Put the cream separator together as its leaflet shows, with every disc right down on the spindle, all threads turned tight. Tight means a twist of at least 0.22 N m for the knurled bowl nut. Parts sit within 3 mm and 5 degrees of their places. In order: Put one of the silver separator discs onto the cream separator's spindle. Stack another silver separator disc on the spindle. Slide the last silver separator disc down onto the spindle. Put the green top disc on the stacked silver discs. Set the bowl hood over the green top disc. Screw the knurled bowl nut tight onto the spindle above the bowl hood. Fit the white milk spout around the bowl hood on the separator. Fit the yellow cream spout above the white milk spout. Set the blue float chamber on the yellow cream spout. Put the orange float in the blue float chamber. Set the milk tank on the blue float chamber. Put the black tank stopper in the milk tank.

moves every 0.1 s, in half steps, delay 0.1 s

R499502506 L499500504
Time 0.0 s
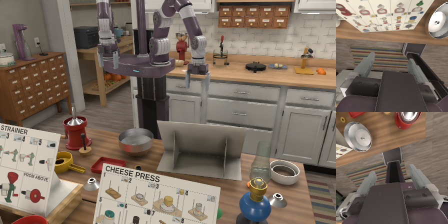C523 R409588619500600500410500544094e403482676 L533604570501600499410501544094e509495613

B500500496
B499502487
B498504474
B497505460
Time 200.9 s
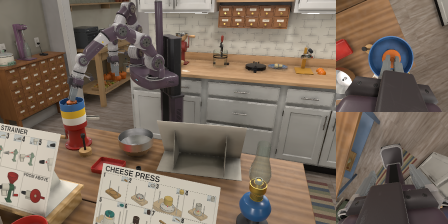C523 R400620701500600500458500591094e427514747 L358625593467592478442499581013e428538643

L502512504
L502512504
L502512504
L502510504
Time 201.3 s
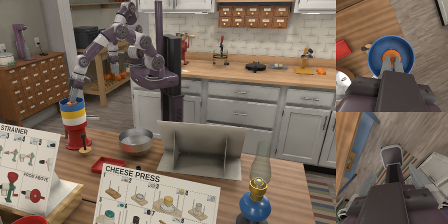C523 R400620701500600500458500591094e427514747 L358628593467592478442499581013e428539642

L502510504
L502510504
L503512505
L503512505
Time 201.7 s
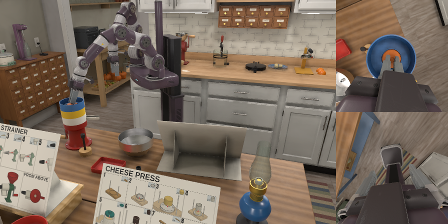C523 R400620701500600500458500591094e427514747 L358629592466591477442499581013e427540642

L502500504
hold
hold
hold
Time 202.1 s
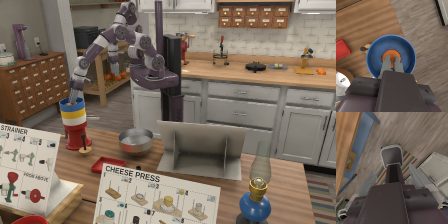C523 R400620701500600500458500591094e427514747 L357629592467592478442499581013e427540642

hold
L503502505
L503502505500500500516
hold
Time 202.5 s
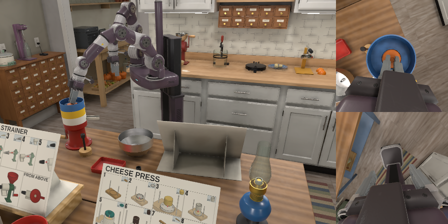C523 R400620701500600500458500591094e427514747 L358629593466591477442499581013e427540642

hold
hold
L502488504
L502470504
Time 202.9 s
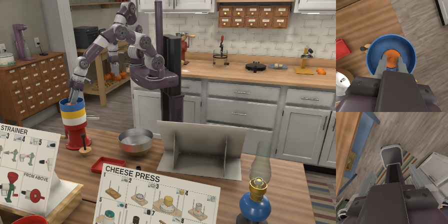C523 R400620701500600500458500591094e427514747 L358630593467592478442498581029e427540642

L505458504
L515456505498498499500
L538464499500494497500
L569478491504488495500
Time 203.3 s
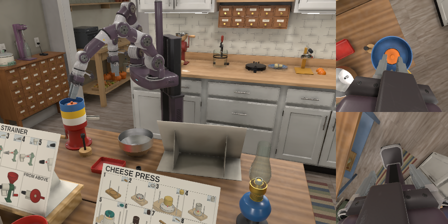C523 R400620701500600500458500591094e427514747 L360621593467592477441499581029e430536644

L592494485507484492509
L606508481506482490500
L609518478506480490500
L610526476509476489500
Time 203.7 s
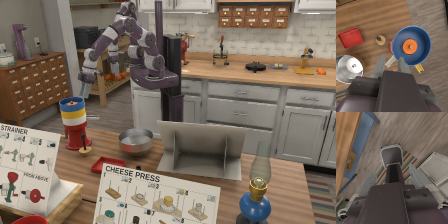C523 R400620701500600500458500591094e427514747 L380620588474594477432499573038e439530644

L607532474509476489500
L604538474509476489500
L603544473511476491500
L599548472511474491500
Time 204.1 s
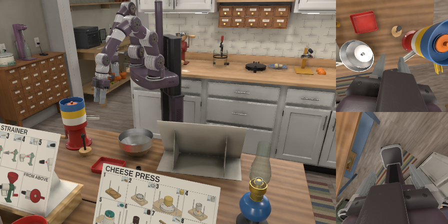C523 R400620701500600500458500591094e427514747 L402627582484597481420499560038e446529640

L597554470511474491500
L593560472511474491500
L592564474509476492500
L588568475511476494500
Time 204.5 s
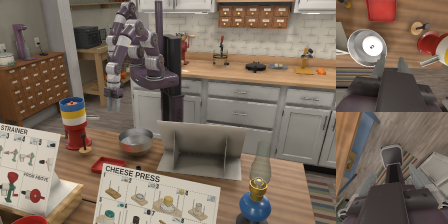C523 R400620701500600500458500591094e427514747 L422639574493599487410499544038e451533631

L585572478510476495500
L581576483510478495500
L577578490510480495500
L571576495508482497500
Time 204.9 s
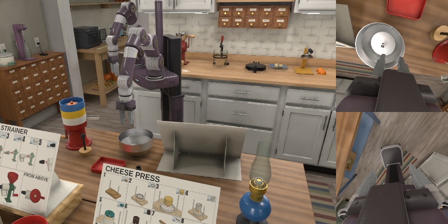C523 R400620701500600500458500591094e427514747 L439654569498600495404499529038e456543620

L557566502505484497500
L540550506503490497500
L523530507501494498500
L510512506
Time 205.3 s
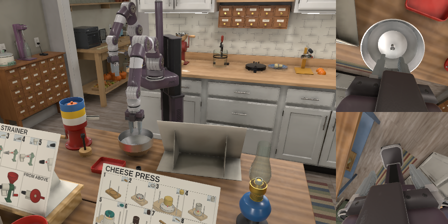C523 R400620701500600500458500591094e427514747 L450667568500600500402500520038e460552612

hold
hold
L500516503
L497534503
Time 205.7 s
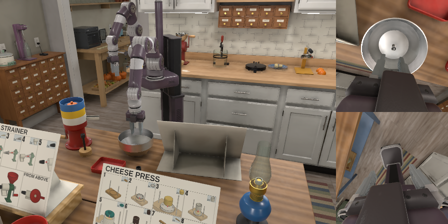C523 R400620701500600500458500591094e427514747 L450668568500600500402500519038e461553611

L494556500
L493570502
L496570505
L499558504
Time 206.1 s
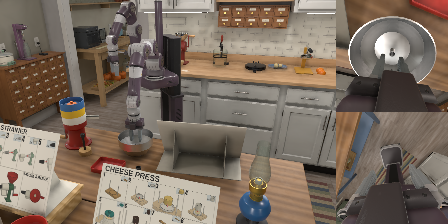C523 R400620701500600500458500591094e427514747 L449682568500600501402500519038e459565606

L502544504
L502532504
L502522504
L502516504
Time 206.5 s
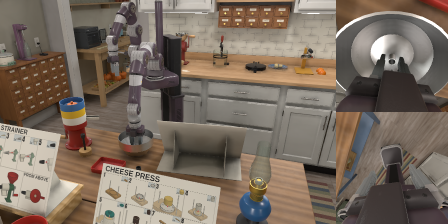C523 R400620701500600500458500591094e427514747 L449690568500600500402500519038e458570604

hold
L500502503
L500500503500500500462
hold
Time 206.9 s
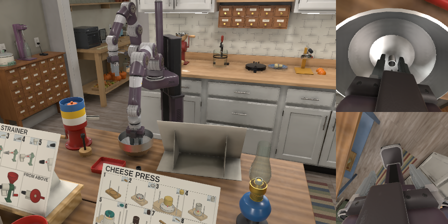C523 R400620701500600500458500591094e427514747 L449691568500600500402500519032e458572604

hold
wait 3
L502482504
L499462504
L489434506497504500500
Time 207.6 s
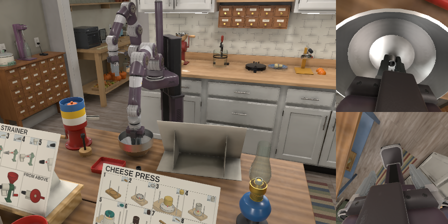C523 R400620701500600500458500591094e427514747 L449690568500600500402500519021e458571604

L478416516500510500500
L465408522500514500500
L452410528500516500500
L447414534501520498500
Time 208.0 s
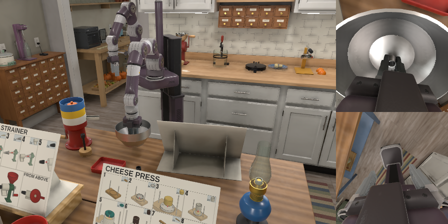C523 R400620701500600500458500591094e427514747 L444674571500600499403500525021e456557610

L445416537503522500500
L445420539502522501500
L445422542500522500500
L446426544501522498500
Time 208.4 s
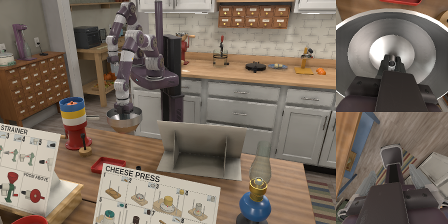C523 R400620701500600500458500591094e427514747 L433657578500600500408501539021e451544621

L452432543503520500500
L464450535502516501500
L478468523500510500500
L490484512
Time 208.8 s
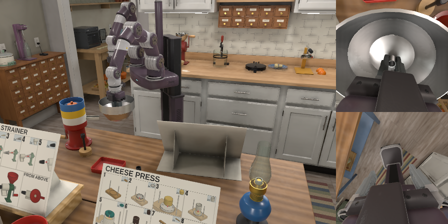C523 R400620701500600500458500591094e427514747 L422642586501600500415501553021e448535631

hold
hold
hold
L500496506
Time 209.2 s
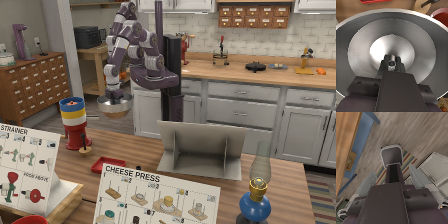C523 R400620701500600500458500591094e427514747 L421641587501600500416501554021e448534632

R502494504e489496480 L500490506e492506482
R502480504e489484480 L502478504e493492481
R502466504e489470480 L502462504e494480482
R502456504e490462481 L502450504e495472485
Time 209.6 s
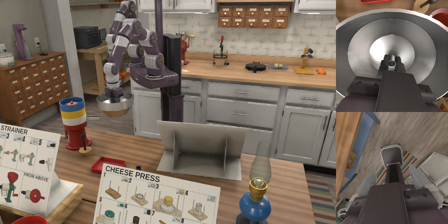C523 R400617701500600500458500591094e427512748 L421638587501600500416501554021e448532632

R500450506e490460484 L502444504e496466486
R500454506e490460481 L502450504e493470483
R502458504e489462480 L502454504e493472481
R502460504e488464477 L502456504e493474481
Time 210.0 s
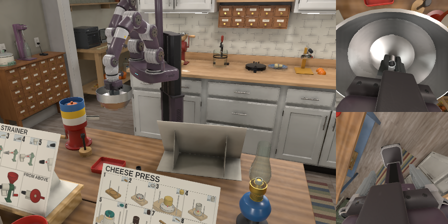C523 R400606701500600500458500591094e428502749 L421627587501600500416501554021e448522633

R502462504e488464477 L502458504e493474481
R500462506e487462475 L502458504e493474481
R500462506e487462475 L502458504e491474479
R502460504e487462475 L500456506e493472481
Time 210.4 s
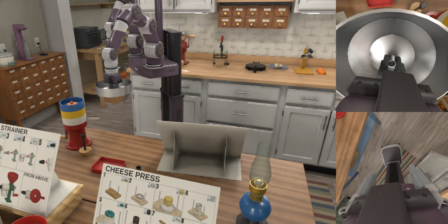C523 R400597701500600500458500591094e428493749 L421618587501600500416501554021e448513633

R502462504e487464475 L500460506e491476479
R502470504e484466470 L502468504e490480478
R502486504e482478469 L502480504e491492477
R502498504
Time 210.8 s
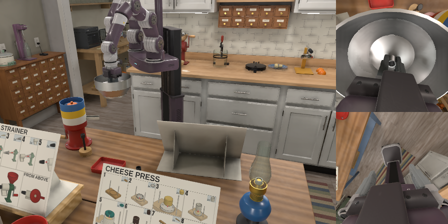C523 R400590701500600500458500591094e428484748 L421611587501600500416501554021e448505632

hold
hold
L503496505
hold
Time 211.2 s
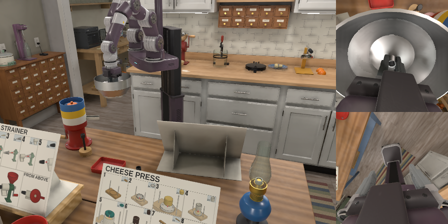C523 R400590701500600500458500591094e427483748 L421611587501600500416501554021e448504632

B504502495
B516505482
B530510465
B541513452
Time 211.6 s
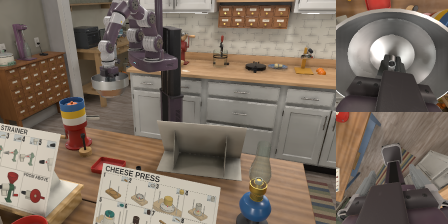C523 R397589701499600500462500592094e426483746 L414610586501600500418501557021e444504630

B548515445
B549515443
R500498512 B542514450
B532511461
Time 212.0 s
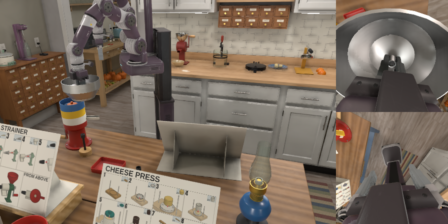C523 R376590697500600501477499597094e414483739 L374612581502600500428501569021e413504622

B519506478
hold
L518494500501500503500
hold
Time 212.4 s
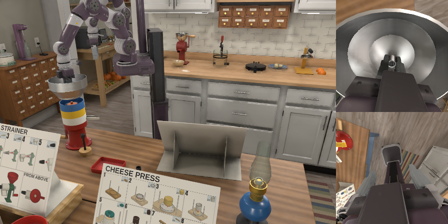C523 R370590699500600500483500599094e410483738 L362611584501600500432501573021e401503621

hold
hold
hold
hold
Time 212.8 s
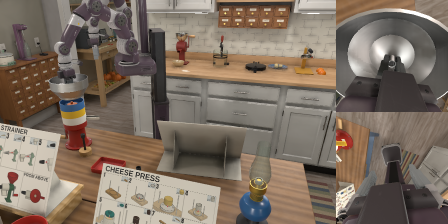C523 R370590699500600500483500598094e409483737 L362611583501600500432501573021e400504620

hold
hold
hold
L493504519500506500500
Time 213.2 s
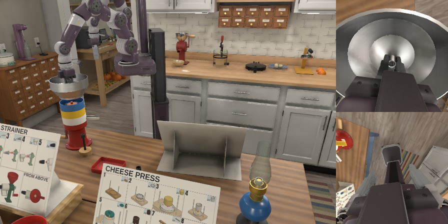C523 R371589699500600500483500598094e410483737 L363611583501600500432501573021e400503620

R498504504 L483510534500512500500
L481520547500516500500
L482528549500518500500
L491530536
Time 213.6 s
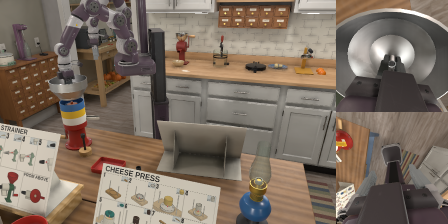C523 R370590699500600500483500598094e409483737 L359615590501600500439501579021e398504622

L499524515502504501500
L503512504
L504502502
hold
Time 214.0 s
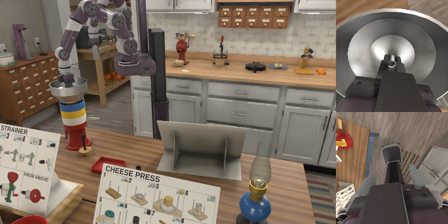C523 R371590699500600500483500598094e409483737 L358619592501600501442500581021e395507622

hold
hold
hold
R503500504 L503500504
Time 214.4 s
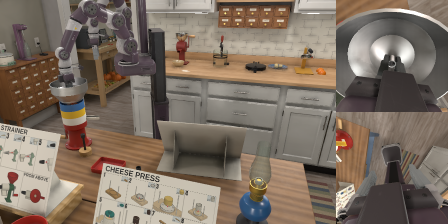C523 R371590699500600500483500598094e409483737 L358619593501600501442500581021e395507622

L501506503
L501508503
L503508504
L503508504
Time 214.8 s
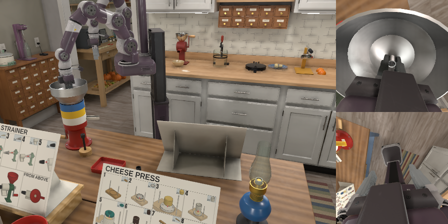C523 R371590699500600500483500598094e409483737 L358621592501600501442500581021e394508621

L503508504
L502508505
L504508506
L504508504
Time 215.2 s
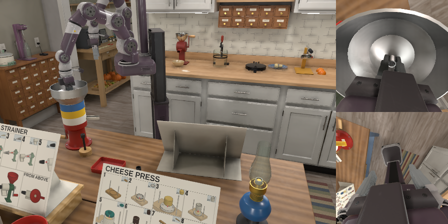C523 R371590699500600500483500598094e409483737 L358624592501600500442500581021e393510621

hold
R503502504 L503498504500500500500
hold
L503498504
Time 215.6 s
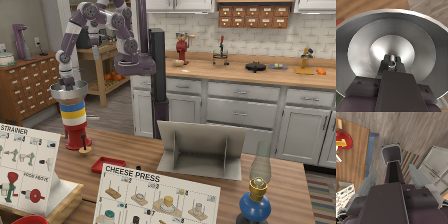C523 R371590699500600500483500598094e409483737 L358624592501600500442500581021e393510621

hold
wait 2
L503500504499500497517
hold
hold
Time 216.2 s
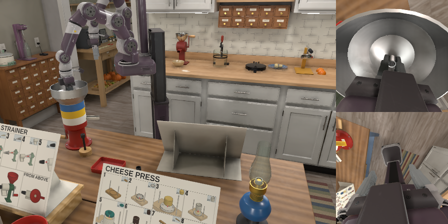C523 R371590699500600500483500598094e409483737 L358624592501600500442501581033e393510621

hold
L503496504
L503480504
L503462504
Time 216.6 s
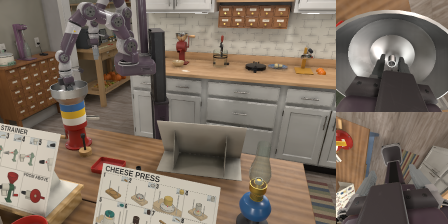C523 R371590699500600500483500598094e409483737 L358623592502600500442501581038e393510621

L502446505
L502434505
L503424504
L504420502
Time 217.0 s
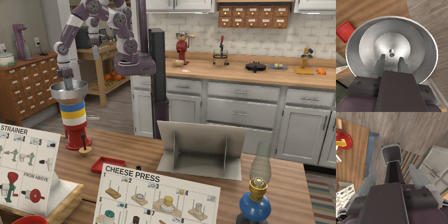C523 R371590699500600500483500598094e409483737 L358608592501600500442501581038e399501626

L511430492500500500500
L523444480499504502509
L545460462498508504500
L567472446497510505500
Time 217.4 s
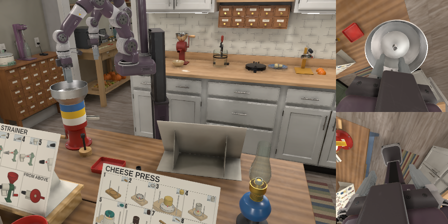C523 R371590699500600500483500598094e409483737 L362596587499600499444500583047e407495628

L582486442495512506500
L588498448494512508500
L589508455494512508500
L593516461494512508500
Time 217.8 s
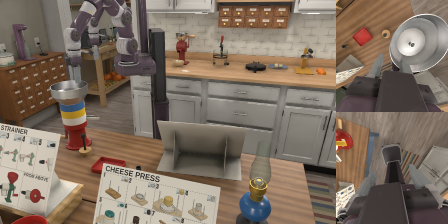C523 R371590699500600500483500598094e409483737 L378594576493600496451500587047e415493626

L596526469494514508500
L593534479494514508500
L587542487495512506500
L576544495496510504500
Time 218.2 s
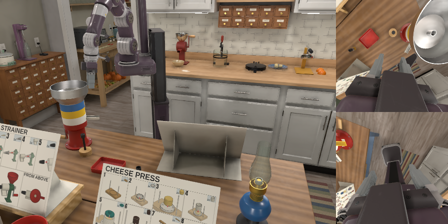C523 R371590699500600500483500598094e409483737 L397600569486599494460500592047e424493623

L555538502497506505500
L533526505498504504500
L517514506
hold
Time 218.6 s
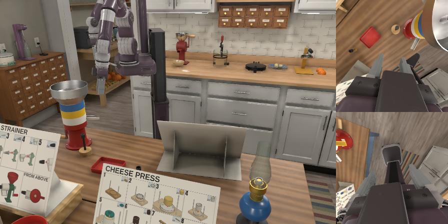C523 R371590699500600500483500598094e409483737 L407607569482598493464500593047e429496619

L504502504
hold
R503502504 L503502504
R503512504e481516479 L503512504e489524477
R503530504e481534479 L503528504e489542477
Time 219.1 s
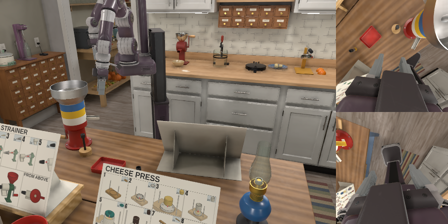C523 R371590699500600500483500598094e409484737 L407608569483598493464500593047e429497619

R503544504e479548479 L503542504e490554475
R501548503e478550476 L503548504e490558475
R500548504e478548476 L503548504e490558475
R502540505e485546481 L503538504e490552479
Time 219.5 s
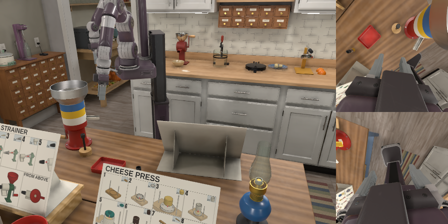C523 R371598699500600500483500598094e408491736 L407616569483598493464500593047e429504618

R503524504e489536486 L503522504e493540483
hold
hold
hold
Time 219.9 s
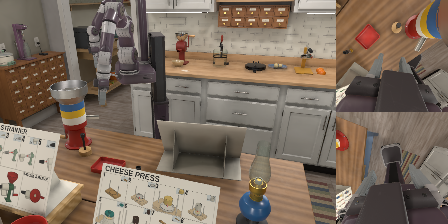C523 R371604699500600500483500598094e409497737 L407621569483598493464500593047e429510619

R503502504
hold
L502508501500502500500
L499520493
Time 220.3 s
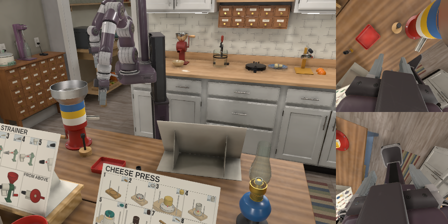C523 R371604699500600500483500598094e409497737 L407621569483598493464500593047e429510619

L487534476499508502500
L472546457499516502500
L460552446499524502500
L449552446498530504500
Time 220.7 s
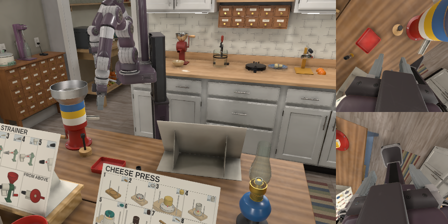C523 R371604699500600500483500598094e409497737 L403628563482598495470500596047e426516611

L447548458498532504500
L449542477497534505500
L452538494497534505500
L456538507497534505500
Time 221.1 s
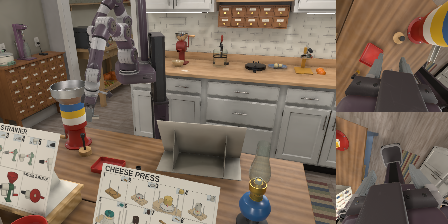C523 R371604699500600500483500598094e409497737 L390640553479598500497499600047e418530598

L460538518497534505500
L463538529498534504500
L467538535500536504500
L470538539500536504500
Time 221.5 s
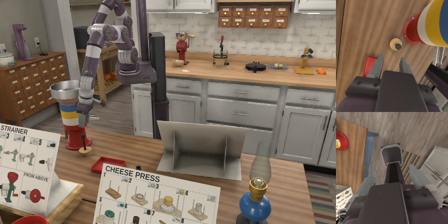C523 R371604699500600500483500598094e409497737 L381648557478597505523500597047e412537596

L474536534500530504500
L478530522500524504500
L487520513501516503500
hold
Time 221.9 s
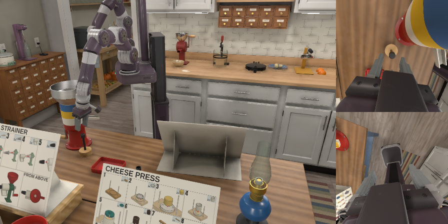C523 R371604699500600500483500598094e409497737 L376655562477597511543500590047e408542595

hold
hold
hold
hold
